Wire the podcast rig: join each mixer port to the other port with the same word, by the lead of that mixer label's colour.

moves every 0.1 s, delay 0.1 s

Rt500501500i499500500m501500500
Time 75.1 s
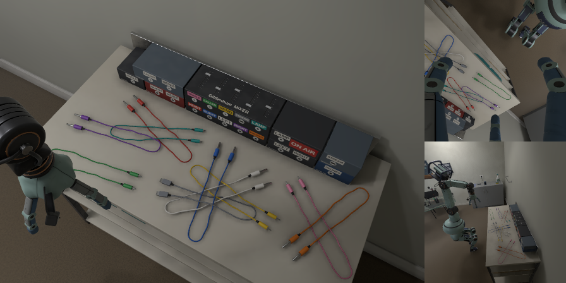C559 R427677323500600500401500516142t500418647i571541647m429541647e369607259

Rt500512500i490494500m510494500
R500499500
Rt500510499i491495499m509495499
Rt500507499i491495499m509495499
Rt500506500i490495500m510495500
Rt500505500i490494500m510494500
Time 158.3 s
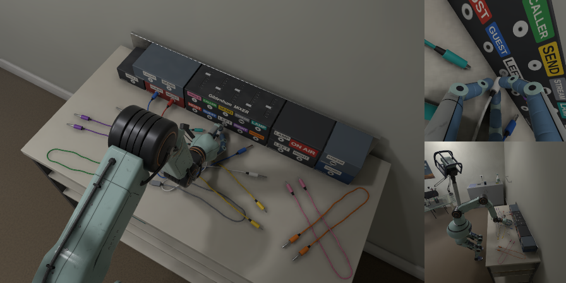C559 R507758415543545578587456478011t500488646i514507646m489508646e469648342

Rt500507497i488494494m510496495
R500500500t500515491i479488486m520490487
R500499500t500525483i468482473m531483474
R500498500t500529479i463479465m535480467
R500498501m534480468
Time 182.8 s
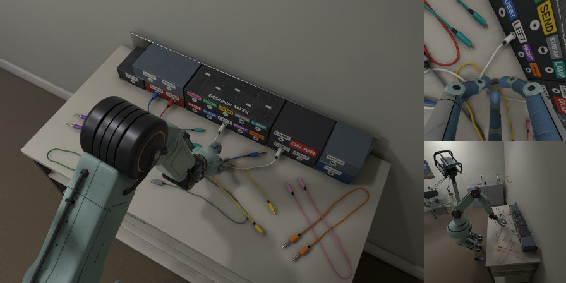C559 R505749388535574558593466488019t500482647i515508647m485509647e467622326

R508500505503516497500
R510500506503517497500
R510499506503518497500
R509499505503518496500
R509499506503518496500
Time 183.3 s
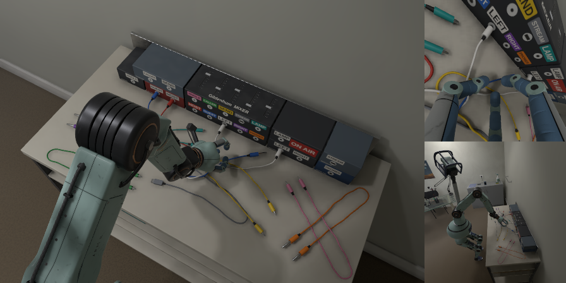C559 R510749391554569549584463459024t500480647i517510647m483510647e463626331

R509499506502518496500
R509500506502518496500
R509499506502517495500
R510500506501518495500
R511501505501517496500
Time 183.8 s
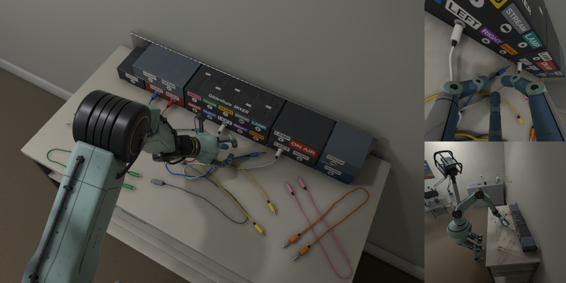C559 R515748394572562531563460433024t500480647i517510647m483510647e459632338

R512503505501513497500
R513506504501510498500
R513507503501506498500
R510506502
R505503501
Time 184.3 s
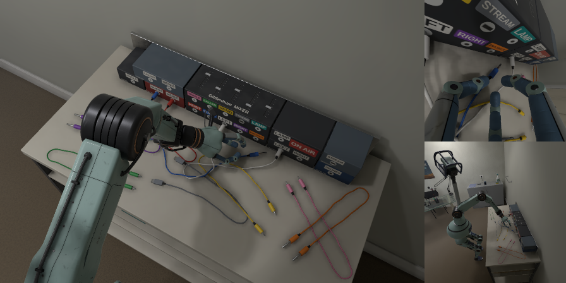C559 R522750396580558515544459420024t500480647i517510647m483510647e459641343

R501501500500500500500
R500500500
hold
R501500500
R506502500
R512505501
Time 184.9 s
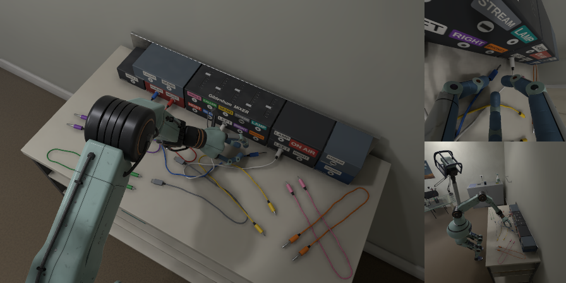C559 R524751397581557514544459420024t500480647i517510647m483510647e459642343

R519509501500499500500
R523513501
R518514501
R511514500
R504511500
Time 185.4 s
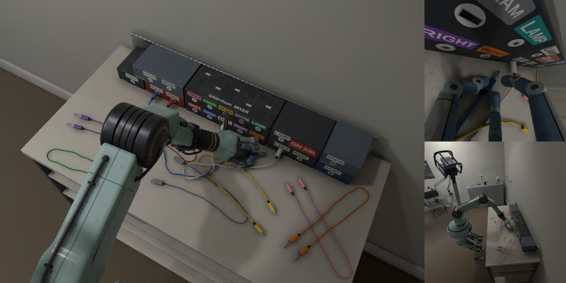C559 R534757397581557515544459420024t500480647i517510647m483510647e465649344

R501507500t500506500i495497500m505497500
R500505500
R500506500t500505500i495497500m505497500
Rt500501500i497498499m501499499
Rt500502499i495498497m504495497
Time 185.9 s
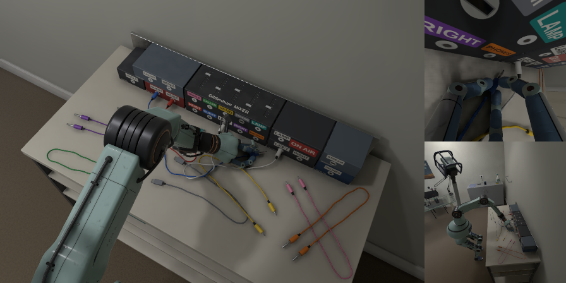C559 R534759398581557515544459420013t500487646i513507647m487510647e466652344

Rt500502499i495497497m505493496
Rt500503499m506493497
R500501498m505493497
R500498498t500502499
R500495499
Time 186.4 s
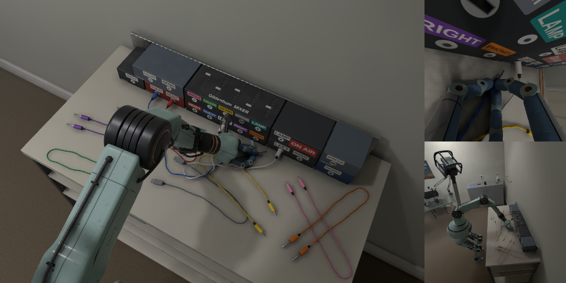C559 R534759398581557515544459420008t500487646i508504644m488509647e466652344

R498490500
R496486499t500503499i501501501m504495498
R494484499
R494487499
R495490500
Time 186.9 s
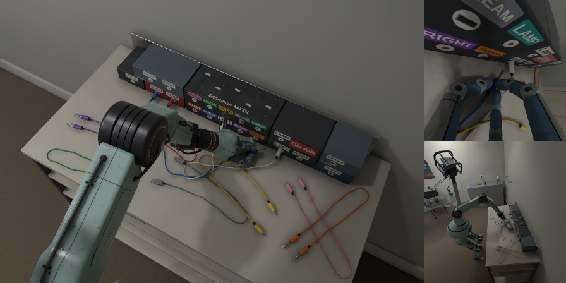C559 R532753397581557515544459420009t500486647i508505645m487509647e464647343

R497495500
hold
hold
R499496497500503500500
R496492494500506500500
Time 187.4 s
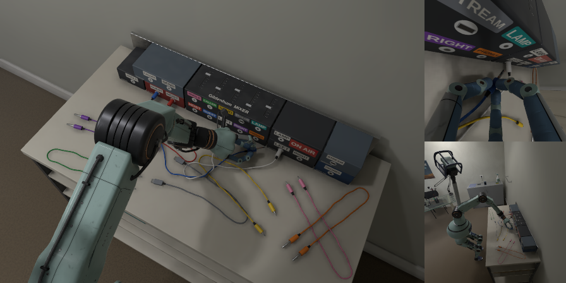C559 R531751397581557515544459420010t500486647i508505645m487509647e463644342

R493488489500510500500
R489487483500514500500
R486489478500516501500t500504498i499499499m504494497
R483493475500518501500t500505498i498499499m505494497
R482497472500519500500i497498498m506493496
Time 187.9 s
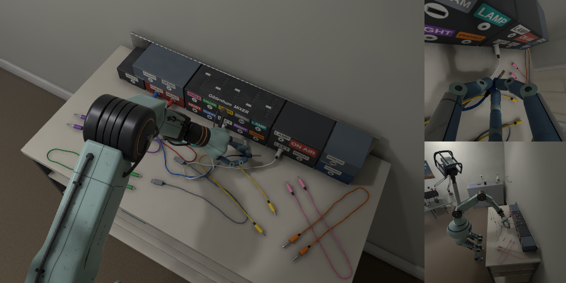C559 R526745388581558497525460412009t500486647i508504645m487508647e460640342

R482499472499519500500t500506497i497498498m507493495
R482500473499518500500t500507497i497498498m508492495
R482500472500518500500t500508496i497498498
R482500471500519501500m508492495
R482500472500519501500i498499499
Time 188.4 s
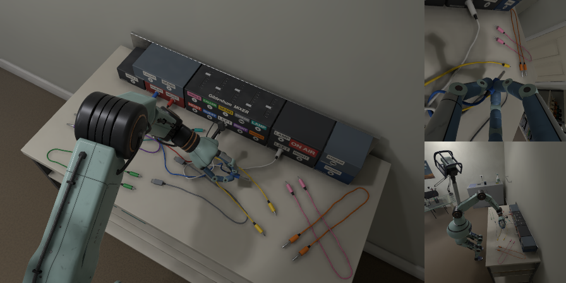C559 R517745373576558472497460409006t500487646i505503643m488508646e456639342

R482500472500518500500
R482500472500518500500
R482500471500519501500t500506497i499500500
R483500471500519501500i501500500m507493496
R484501472499518500500t500505498i502501501m506494497
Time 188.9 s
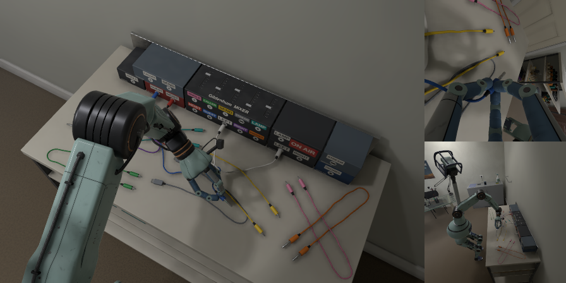C559 R506745355560560446464460416006t500486646i504503643m487507646e456637341

R485503473499518500500t500506497i501500500m507494496
R488509475500518501500t500507497i499499500m508494496
R491515477500518501500t500509496i497498499m510495495
R495520482500516500500
R499523487500513500500
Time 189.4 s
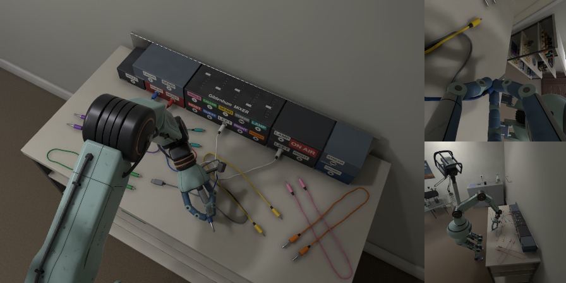C559 R500750341539560430438460432006t500486647i504502643m486506646e460639341

R500521491500509501500i499500499
R500516494500505501500
R500509497
R500506499t500506497m507497497
Rt500502499m502499499
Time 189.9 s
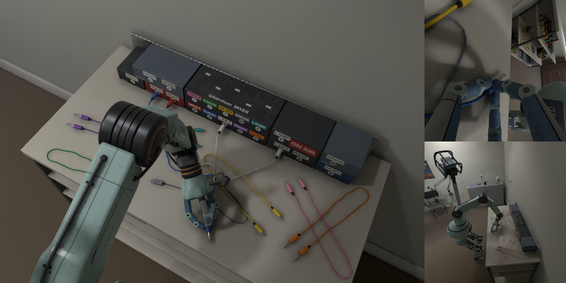C559 R499758338529560426431460440006t500486647i503502642m487507646e464647343

Rt500499500i501500500m499500500
Rt500497500i503502501m497501500
Rt500495500i505503501m495502500
R501500500t500493500i511506503m493504500
Rt500494499i511506503m494504500
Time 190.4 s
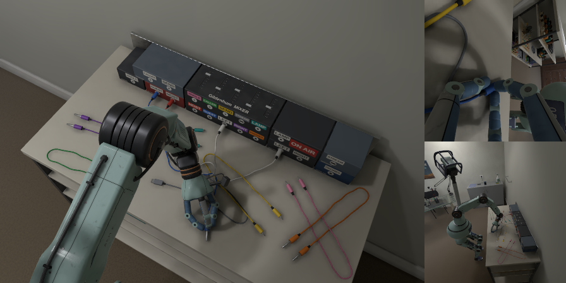C559 R499759338530560426431460440014t500481647i507504643m483508646e464647343

Rt500494499i510505503m497503500
Ri506504502
Rt500497501
Rt500498501i500501500m501500500
Rt500502500i495497498m506497498
Rt500505498i491494496m510495496
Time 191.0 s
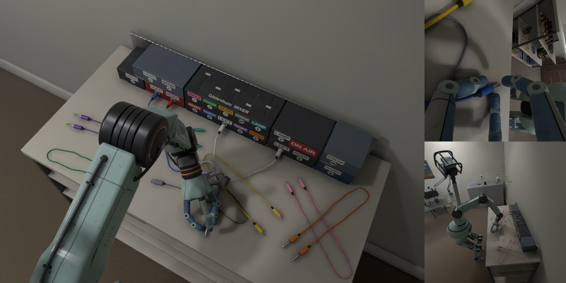C559 R499759338530560426431460440028t500477645i518511646m480512646e464647343

Rt500505498m508495496
Rt500505499i495497498m505497498
Rt500500501i500500501m499500501
Rt500498501i503502502m497501502
Rt500499501i502502502m498500501
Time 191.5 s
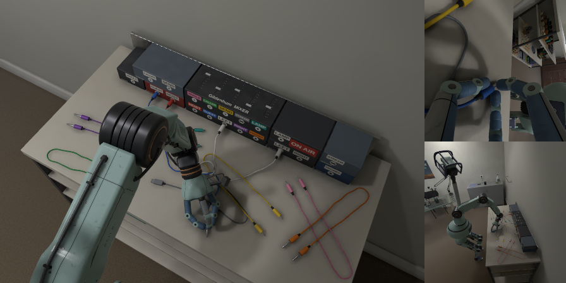C559 R499759338530560426431460440013t500482645i510505643m487508644e464647343

Ri504503501
Ri504502501m499500501
R499496501i504502501m498501501
R499491502t500499501
R498484504500499499500t500498501i504502501m496502501
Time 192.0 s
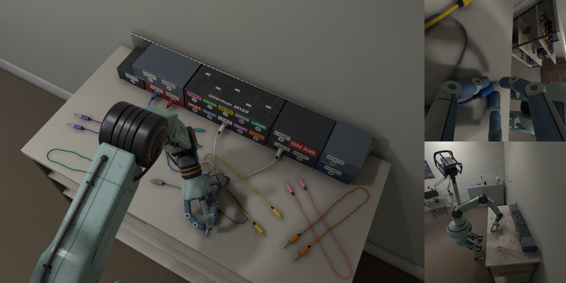C559 R499758338530560426431460440020t500480646i515509645m485509645e464647343

R497478506500497500500t500500501i502501501m498501501
R495479506500493500500t500502499i497499499m503498499
R494482506500488500500t500501500i500500501m500500501
R493486506500484500500
R492488506500482500500
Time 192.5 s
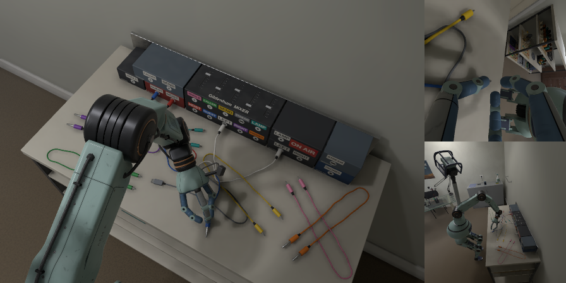C559 R497749341538560430438460433021t500481646i515509646m484509646e459638341

R492489505501481501500
R492489505501481501500
R492490505500481500500
R493490505500481500500
R493489505500481501500
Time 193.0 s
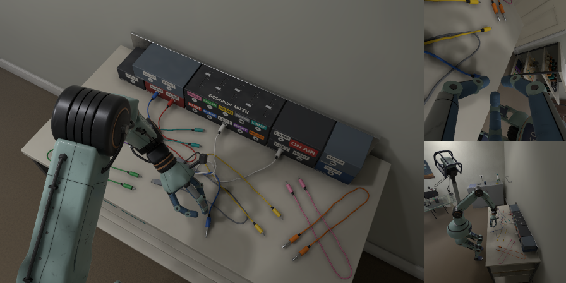C559 R494743344559561448465460415023t500480646i517510647m483510647e450628338

R493489505500482501500
R492490505501482500500
R492490505501481500500
R493490505500481501500
R493489505500481501500
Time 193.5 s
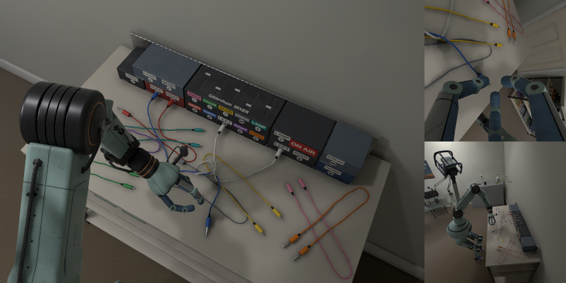C559 R490737347574562472498461408023t500480646i517510647m483510647e443619332

R493489505500481500500
R493490506500481500500
R494490507500481501500
R495489508500481501500
R494490508500481501500
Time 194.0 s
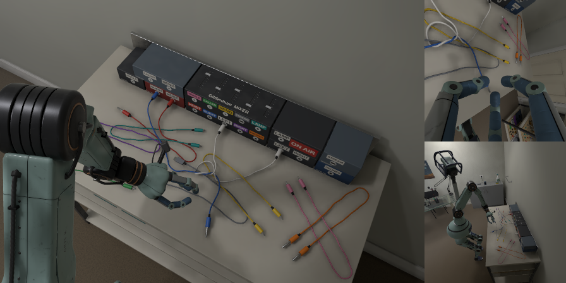C559 R486731351578563500531461413023t500480646i517510647m483510647e440610324

R494490508500481501500
R494491507500481500500
R494494506500481500500
R495500504500481501500
R495504502500482501500
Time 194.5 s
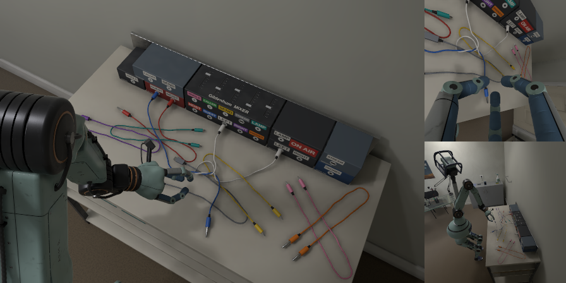C559 R482726356573563527560461430023t500480646i517510647m483510647e440604316

R496505501500488501500
R498502500500495500500
hold
R500500500
hold
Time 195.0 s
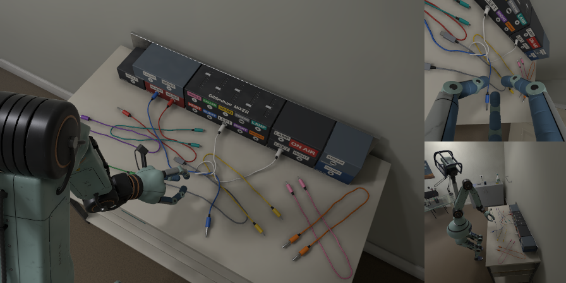C559 R481728357566564540572461442023t500480646i517510647m483510647e442603315

hold
R500499500
Re499501492
Re499502488
Re499503486
Re499502486
Re498504485
